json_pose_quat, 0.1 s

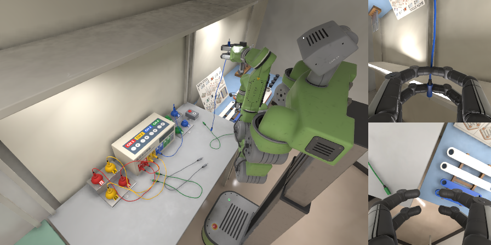R 362 -450 101, 0 0 -100, 42 -91 0, 33, tips 19 -24 130, 18 24 130, -18 24 130, -18 -25 131. L 423 -172 624, 80 -56 -22, 57 82 0, 0, tips 19 8 129, 18 -5 131, -18 -9 129, -18 11 129. Base. Camera 81 693 977, 41 -61 -68, -82 -58 3
{"right": {"position": [0.362, -0.450, 0.101], "rotation": [0.001, -0.977, -0.215, 0.002], "gripper": 0.033, "thumb": [0.019, -0.024, 0.130], "index": [0.018, 0.024, 0.130], "middle": [-0.018, 0.024, 0.130], "ring": [-0.018, -0.025, 0.131]}, "left": {"position": [0.423, -0.172, 0.624], "rotation": [0.597, 0.236, 0.744, -0.187], "gripper": 0.000, "thumb": [0.019, 0.008, 0.129], "index": [0.018, -0.005, 0.131], "middle": [-0.018, -0.009, 0.129], "ring": [-0.018, 0.011, 0.129]}, "base": [0.000, 0.000, 0.000]}

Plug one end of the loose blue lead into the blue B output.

{"right": {"index": [0.018, 0.025, 0.130], "middle": [-0.018, 0.025, 0.130]}, "left": {"thumb": [0.019, -0.011, 0.115], "index": [0.018, 0.024, 0.104], "middle": [-0.018, 0.017, 0.109], "ring": [-0.018, -0.015, 0.109]}}
